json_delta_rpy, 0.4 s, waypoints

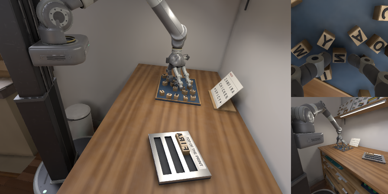R 658 49 46, 1 -6 -100, 23 -97 6, 29, tips 0 -27 176, 30 125 157, 0 25 178, -30 125 157. Base. Camera 282 -809 484, 19 83 -53, 98 -20 5

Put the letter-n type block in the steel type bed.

{"arm": {"position": {"x": 0.2, "y": 0.2, "z": -4.6}, "rotation": {"roll": 0.0, "pitch": -0.1, "yaw": 0.0}, "grip": 0.13, "thumb": {"thumb_x": 0.0, "thumb_y": 5.0, "thumb_z": 0.0}, "index": {"index_x": 0.0, "index_y": 0.8, "index_z": -0.3}, "middle": {"middle_x": 0.0, "middle_y": -5.0, "middle_z": 0.0}, "ring": {"ring_x": 0.0, "ring_y": 0.7, "ring_z": -0.6}}, "base": {"forward": 0.1, "left": 0.0, "turn_left": 0.0}}
